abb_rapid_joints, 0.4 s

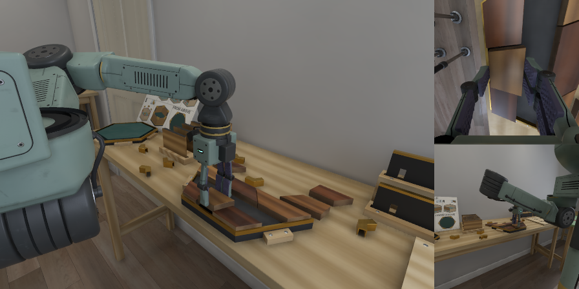R joints -71 109 76 137 67 85 -151, 539 -11 62, 0 0 -100, 99 -10 0, 49. Torso joints 580. Camera 176 -309 377, 72 58 -38, 63 -78 2
MoveAbsJ [-70.9,109.3,76.3,136.5,66.8,85.1,-151.2], vmax, fine, tool0;
g_MoveTo 48.5;
Set_torso [579.7];

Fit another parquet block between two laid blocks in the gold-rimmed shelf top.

MoveAbsJ [-71.3,108.8,77.8,138.0,68.4,84.0,-151.8], vmax, fine, tool0;
g_MoveTo 43.9;
